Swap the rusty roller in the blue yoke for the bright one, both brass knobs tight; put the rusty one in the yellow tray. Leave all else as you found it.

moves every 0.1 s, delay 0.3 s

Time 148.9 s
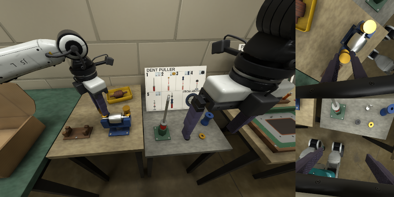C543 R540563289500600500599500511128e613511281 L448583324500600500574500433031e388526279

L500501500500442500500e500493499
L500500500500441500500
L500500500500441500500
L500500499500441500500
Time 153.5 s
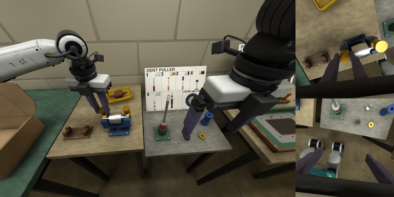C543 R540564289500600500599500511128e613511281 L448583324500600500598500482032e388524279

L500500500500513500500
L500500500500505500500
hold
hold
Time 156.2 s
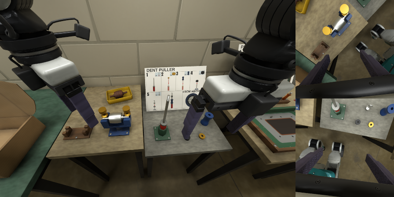C543 R540564289500600500599500511128e613511282 L448558299500600501582500443090e382510269

hold
hold
hold
hold
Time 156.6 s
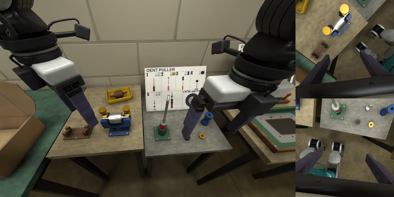C543 R540564289500600500599500511128e613511282 L448558299500600500582500443090e382510269

hold
hold
hold
hold
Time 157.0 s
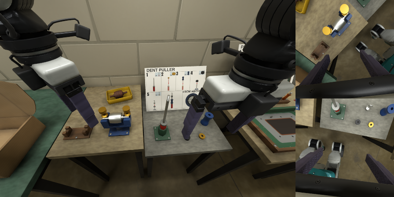C543 R540564289500600500599500511128e613511282 L448558299500600500582500443090e382510269

done
